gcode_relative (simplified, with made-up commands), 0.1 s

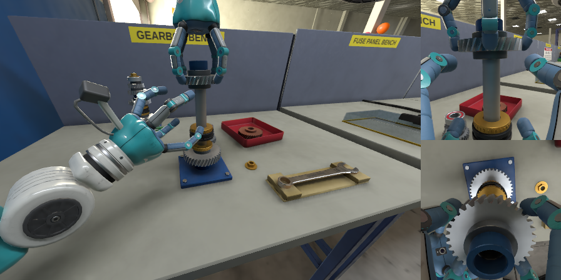R 455 -163 241, 0 0 -100, -90 -43 0, 78, tips 0 -46 123, 46 0 123, 0 45 123, -45 0 123. L 430 -110 180, 40 -87 30, -74 -11 67, 90, tips 0 52 123, 51 0 123, 0 -51 123, -51 0 123. Base. Camera 159 -41 259, 79 -40 -46, -45 -89 0

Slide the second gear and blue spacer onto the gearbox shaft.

T1 G91 G1 X-0.3 Y-0.3 Z-7.0 A0.0 B0.0 C0.0 S63.1
T1 M100 (index) 0.1 1.0 0.9
T1 M100 (ring) -0.4 1.0 0.9
T2 G91 G1 X0.0 Y0.0 Z0.0 A0.0 B0.0 C0.0 S89.9
